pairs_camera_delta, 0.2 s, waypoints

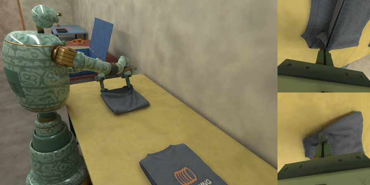R -81 -51 1559, 21 97 8, 38 0 -92, 4. L -283 -22 1490, 19 98 -2, 40 -10 -91, 4. Base. Camera 726, 4 -89 -45

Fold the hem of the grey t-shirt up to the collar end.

R: position x=-5 y=+8 z=+14 rotation rx=-4.3 ry=-0.3 rz=-0.8 grip=-4 | L: position x=-5 y=+9 z=+14 rotation rx=-1.9 ry=-0.5 rz=-1.2 grip=+2 | base forward=+0 left=+0 turn_left=+0.0
